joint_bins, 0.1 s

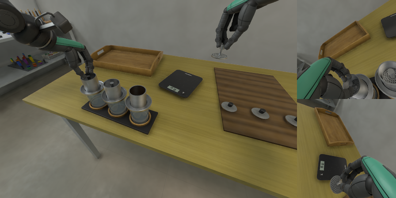R joints 126 58 -76 95 90 -82 19, 602 -231 415, 0 0 -100, 94 35 0, 1, tips 16 38 124, 25 59 126, 6 49 123, -10 43 56, -22 42 51. L joints 117 65 -81 109 78 -70 36, 604 225 317, 3 -6 -100, -98 18 -4, 18, tips 15 -31 125, 24 -63 125, 6 -64 125, -10 -40 65, -22 -39 60. Torso joints 102. Base. Head 0 24. Camera 237 0 530, 73 0 -68, 0 -100 0

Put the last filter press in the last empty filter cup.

128 128 128 128 128 128 128 0 128 128 128 128 128 128 128 128 128 128 128 128 128 128 128 129 127 129 127 130 126 127 47 128 128 128 128 128 128 128 128 128 128 128 128 128 128 128 128 128 128 128 128 128
